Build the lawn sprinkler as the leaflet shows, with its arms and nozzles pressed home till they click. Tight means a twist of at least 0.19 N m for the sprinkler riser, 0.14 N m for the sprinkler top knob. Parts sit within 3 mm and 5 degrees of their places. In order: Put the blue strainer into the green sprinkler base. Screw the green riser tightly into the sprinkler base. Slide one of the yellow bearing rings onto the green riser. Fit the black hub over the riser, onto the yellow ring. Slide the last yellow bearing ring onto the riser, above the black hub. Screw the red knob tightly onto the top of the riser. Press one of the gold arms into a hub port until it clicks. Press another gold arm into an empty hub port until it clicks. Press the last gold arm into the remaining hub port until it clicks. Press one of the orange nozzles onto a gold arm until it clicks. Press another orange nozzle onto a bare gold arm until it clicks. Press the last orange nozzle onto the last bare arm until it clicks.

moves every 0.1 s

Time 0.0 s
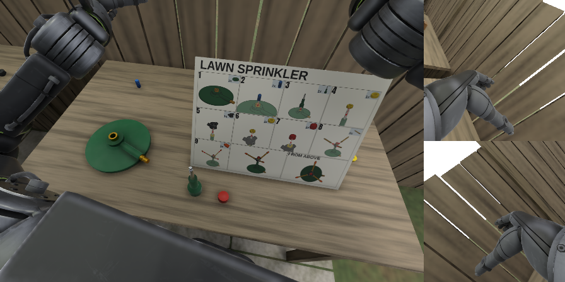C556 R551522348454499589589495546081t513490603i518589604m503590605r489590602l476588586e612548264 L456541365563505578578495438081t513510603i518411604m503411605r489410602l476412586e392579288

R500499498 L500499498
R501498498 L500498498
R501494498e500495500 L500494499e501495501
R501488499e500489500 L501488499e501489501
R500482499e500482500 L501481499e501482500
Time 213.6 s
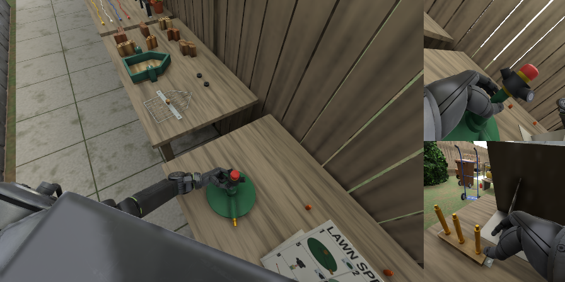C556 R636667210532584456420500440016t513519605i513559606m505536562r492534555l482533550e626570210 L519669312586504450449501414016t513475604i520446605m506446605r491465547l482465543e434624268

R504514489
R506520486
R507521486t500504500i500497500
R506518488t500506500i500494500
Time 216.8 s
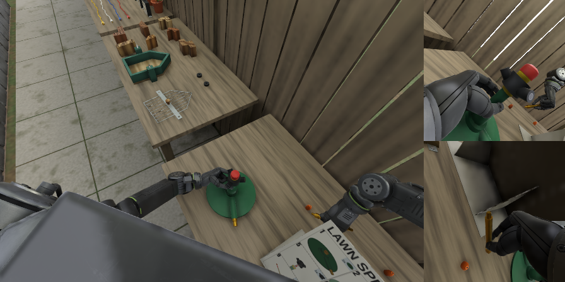C556 R590663282496596529447523418001t513529604i513548606m505538553r492536547l482535543e623575231 L519669312586504450449501414016t513475604i520446605m506446605r491465547l482465543e434624268

R445482547519482508500
R441479540516481508500
R438475535513478509500
R436472529509473511500
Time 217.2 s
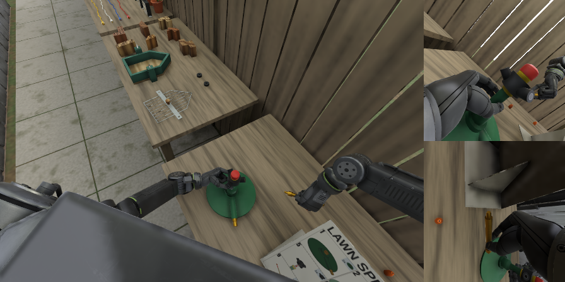C556 R569655297478588543466534412001t513529604i513548606m505538553r492536547l482535543e619577240 L519669312586504450449501414016t513475604i520446605m506446605r491465547l482465543e434624268

R437471527505468512500e479502544
R442474527501466511500e473494555
R450479527499467509500e468485560
R461489521498476506500e471484549
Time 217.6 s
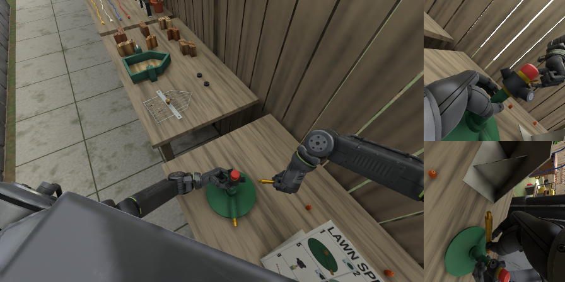C556 R549647306452583530498533405001t513530604i513548606m505538553r492536547l482535543e611576258 L519669312586504450449501414016t513475604i520446605m506446605r491465547l482465543e434624268

R472497512499487503500e477487535
R483501505499495501500
R491501501500498500500
R496500500
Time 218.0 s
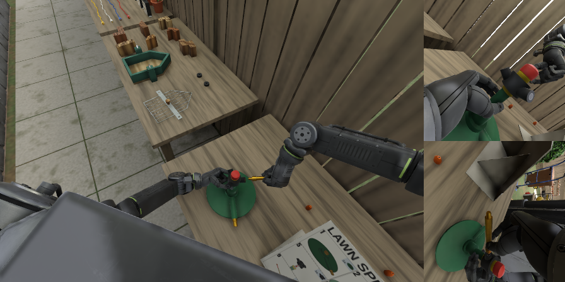C556 R543647308448582525505531405001t513530604i513548606m505538553r492536547l482535543e605573267 L519669312586504450449501414016t513475604i520446605m506446605r491465547l482465543e434624268

R497500499
R498500499
hold
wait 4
R500499498
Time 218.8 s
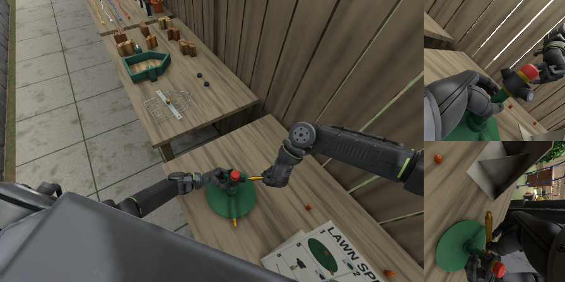C556 R543647308449582525505532405001t513530604i513548606m505538553r492536547l482535543e604573267 L519669312586504450449501414016t513475604i520446605m506446605r491465547l482465543e434624268

hold
hold
hold
R497499499500501496500
R494499498500502493500
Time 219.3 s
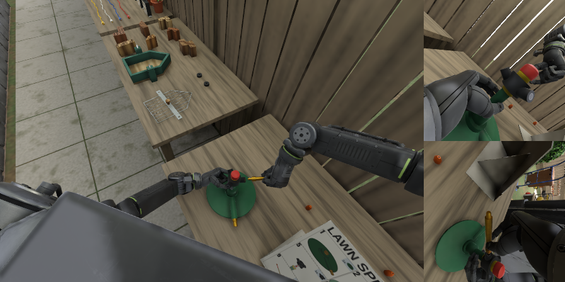C556 R543647308449583525505532405001t513530604i513548606m505538553r492536547l482535543e604573267 L519669312586504450449501414016t513475604i520446605m506446605r491465547l482465543e434624268

R493500498501502494500
R494500499
R495500499500501499500
R496500499
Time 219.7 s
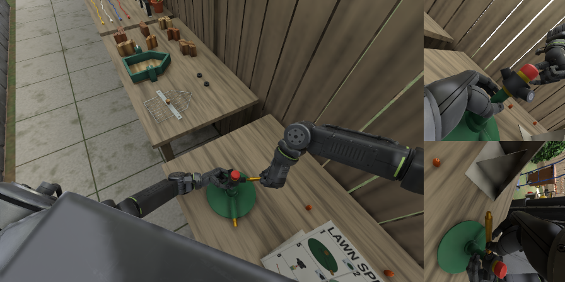C556 R541647308454585526505532405001t513530604i513548606m505538553r492536547l482535543e603573268 L519669312586504450449501414016t513475604i520446605m506446605r491465547l482465543e434624268

R495501499
R495501500
R494501500
R495501500
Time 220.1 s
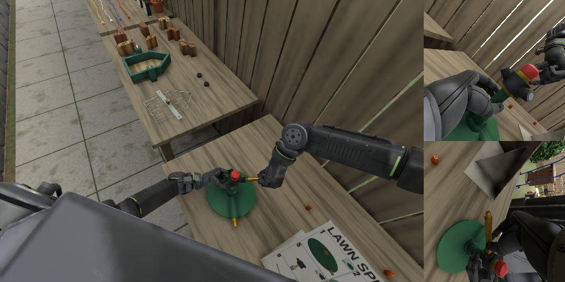C556 R540648308454585526505531405001t513530604i513548606m505538553r492536547l482535543e602573269 L519669312586504450449501414016t513475604i520446605m506446605r491465547l482465543e434624268

hold
R498500499
hold
hold
R496501499
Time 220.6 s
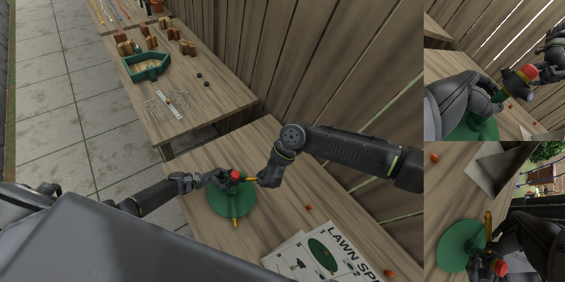C556 R539648308454585526505531405001t513530604i513548606m505538553r492536547l482535543e602574270 L519669312586504450449501414016t513475604i520446605m506446605r491465547l482465543e434624268

R494502499t502510497i502490497
R494502499501500500500t501503499i501497499
R496501499t500499500i500501500
R494503500t500499500
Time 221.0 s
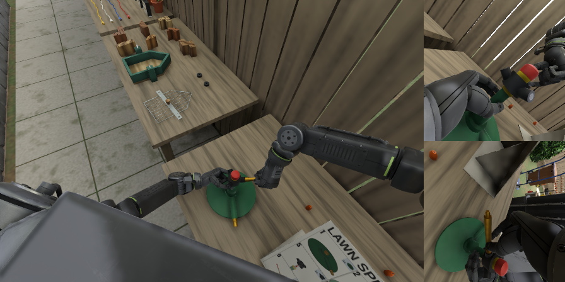C556 R538649308454585526505532405003t513528605i514549606m505538553r492536547l482535543e601574270 L519669312586504450449501414016t513475604i520446605m506446605r491465547l482465543e434624268

R491506501t499498500i499501500
R487508502t499496500i499505500m500500501r500499501l500500501
R487509502t499494500i499506500m500499504r500500502l500499503 Lt501482494r500499499
Rm500499503r500499503
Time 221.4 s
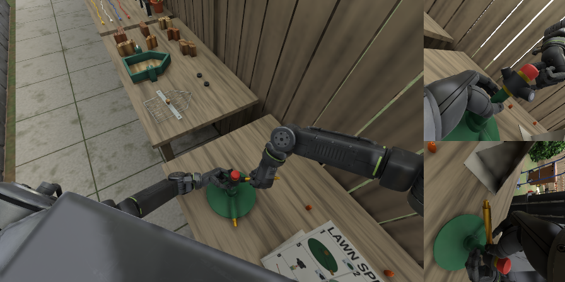C556 R534652309454585526505532405009t512524605i513553606m505537555r492535548l482534544e598576272 L519669312586504450449501414016t513475604i520446605m506446605r491464547l482465543e434624268

Rt500498500m500499506r500499506l501498504
R498500499l500500503
Rm500501503r500500503
Rm500500502r500500502l500500501
Rm500500502r500500502l501499502
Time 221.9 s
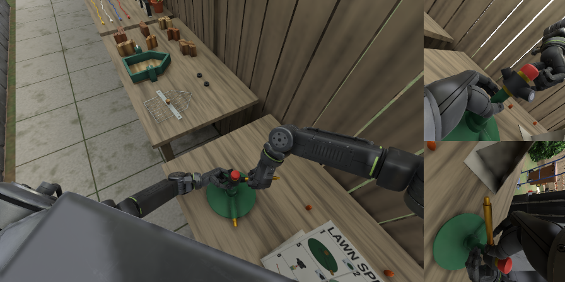C556 R533653309454585527505532405010t512523605i512555606m505536561r492534554l482533548e597577272 L519669312586504450449501414016t513475604i520446605m506446605r491464547l482465543e434624268

Rm500500502
Rt501503500i501495500m500500502
Rt500506500i501493500l500500501
R499500499i501493500
Rt500505500i501493500
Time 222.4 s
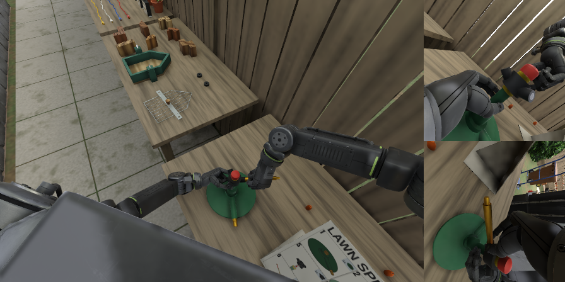C556 R533653309454585527505532405005t513526605i513551606m505536562r492534555l482533550e597577272 L519669312586504450449501414016t513475604i520446605m506446605r491464547l482465543e434624268

Rt501508497i502490496m500500499l500500499
Rt502516494i503482492m500500497r500500498l500500498
Rt503525489i504476487
Rt503526488i504477487m500500497r500500498l501500498
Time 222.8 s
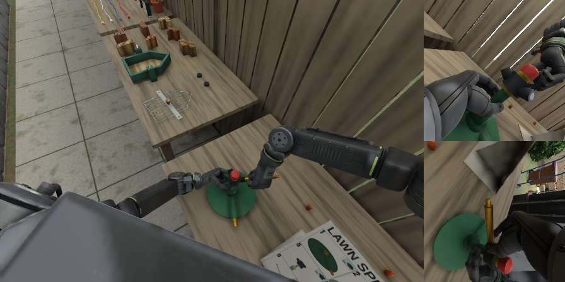C556 R533653309454585527505532405001t513528604i514547605m506536560r492534554l482533549e597577272 L519669312586504450449501414016t513475604i520446605m506446605r491464547l482465543e434624268

Rt503523491i504479490m500500497r500500498l501501498
Rt502515495i502486495r500500498
Rt501512496i501489496m500500497r499500498l500500498
Rr499500498l500500498
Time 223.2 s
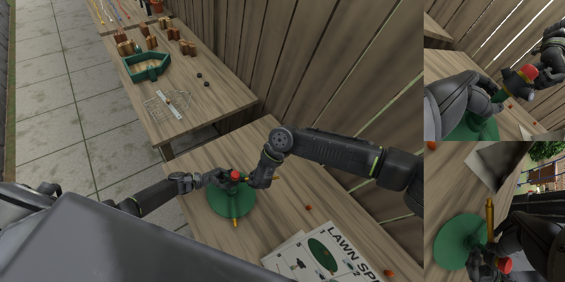C556 R533653309454585527505532405001t513528604i514548606m506537557r492534551l483534546e597577272 L519669312586504450449501414016t513475604i520446605m506446605r491464547l482465543e434624268

Ri502488495m500500497r500500498
Rt502512496r500500498l500500498
Rm500500498r500501498
R496501499m500501498l500501498
R494501500r500501498
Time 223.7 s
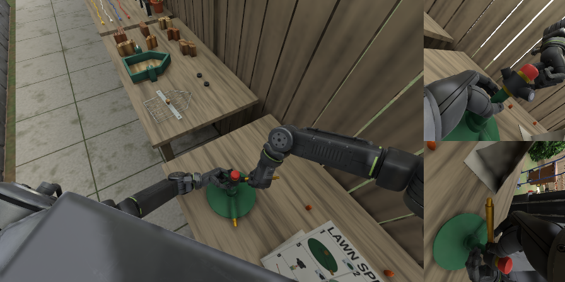C556 R533653309454585527505532405002t513528604i514547605m506537553r492535548l482534543e597577272 L519669312586504450449501414016t513475604i520446605m506446605r491464547l482465543e434624268

R491502500t501513496i502487495
R489503500t501516495i502485494r500501499
R487504500t501519493i503483492e490501508
R485505501t501522491i504480491e489502508
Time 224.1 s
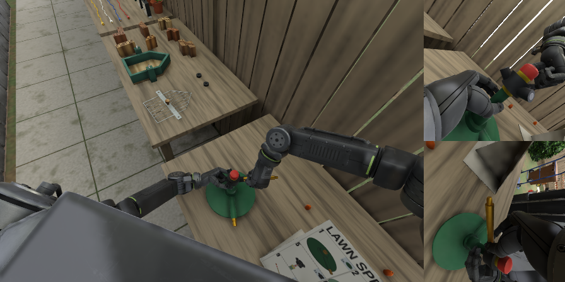C556 R531653310455585527505532405002t514527604i514546605m506538553r492536547l482535543e595577274 L518669312586504450449501414016t513475604i520446605m506446605r491464547l482465543e433623268

Rt501524490i504478489
Rt501526489i505477488
hold
hold
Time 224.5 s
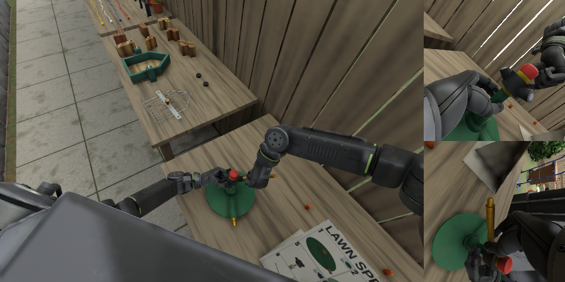C556 R530653310455585527505532405001t516527605i514544604m506538553r492536547l482535543e593577275 L517669313586504450449501414016t513475604i520447605m506446605r491464547l482465543e432623269

R493502501t500527488
R497500501
R501498501
R503497500500500500500
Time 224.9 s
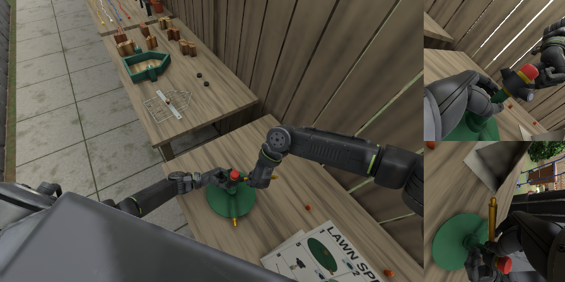C556 R532653309455585526505532405000t516529604i514545604m506538553r492536547l482535543e595576273 L518669312586504449449501414016t513475604i520446606m506446605r491464547l482465543e434623268

R503497499
hold
hold
Rt500520491i505477487
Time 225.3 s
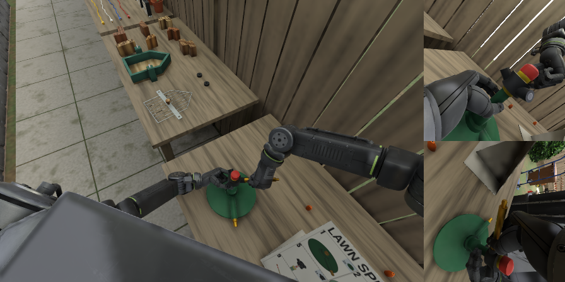C556 R533653309455585526505531405000t517537601i514543604m506538553r492536547l482535543e596576272 L519669311586504449449501414016t513475604i520446605m506446605r491464547l482465543e434623267

Rt499514494i505477487
Rt499516492i505479488
Rt498517491
Rt498514494i503483492
R499496499t499504499i501494498
Rt500499500i500500499
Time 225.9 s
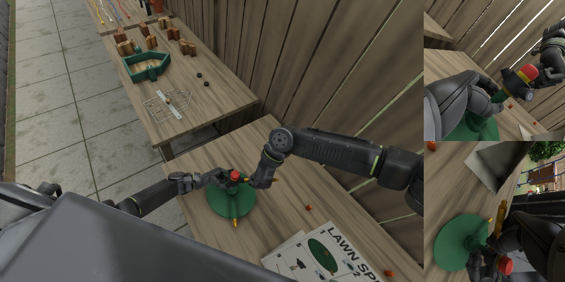C556 R533653309455585526505532405000t518536602i514545605m506538553r492536547l482535543e597576272 L519669312586504449449501414016t513475604i520446605m506446605r491464547l482465543e434623267

R499497499501499500500t500498500i500500499
R498497498502501499500t500498500i500500499
R497497492505509498500t500497500i500500499
R495497486508519497500t499494501i499504500m500500501r500499501l500500501
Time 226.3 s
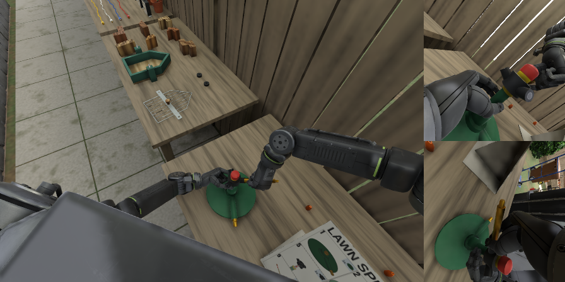C556 R533652308457585532500535406000t518533603i514548605m506538553r492536547l482535543e598576271 L519669312586504449449501414016t513475604i520446605m506446605r491464547l482465543e434624267

R493497482511525496500t497491501i499505500m500500502r500498503l501498502
R491498480511528495500t494491501i498506500m500499506r500499505l500499504
R489498481510528494500t495493501i499505500m500499504r500499504l500499503
R487498482509529493500t497497501i499502500m500499506
